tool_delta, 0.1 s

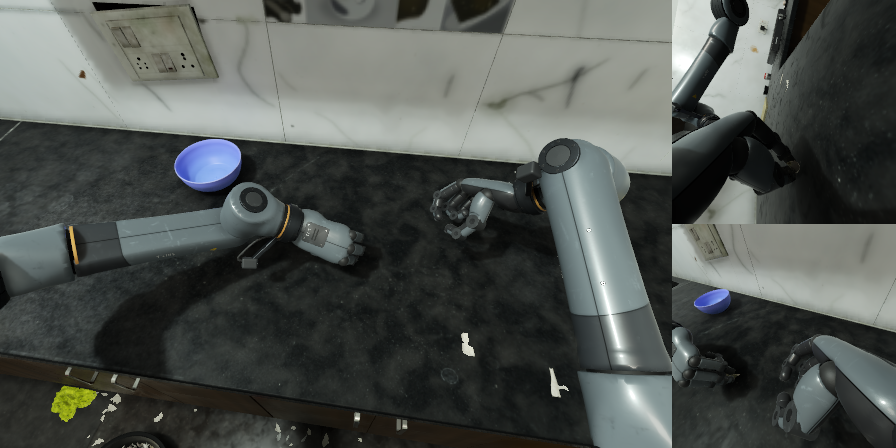R 182 480 356, -60 74 -31, -20 23 95, 6, tips 17 31 108, 25 62 109, 6 44 74, -13 40 67. L 24 556 353, 47 78 41, -81 21 55, 0, tips 17 -37 124, 24 -54 125, 6 -44 69, -13 -40 62. Camera 584, -1 80 60, 100 1 0

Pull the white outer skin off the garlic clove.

R500500500500500500501t500500499i500501501m500500500r500500500 L506505498509504512500t501496499i500504499m500500500r500500500
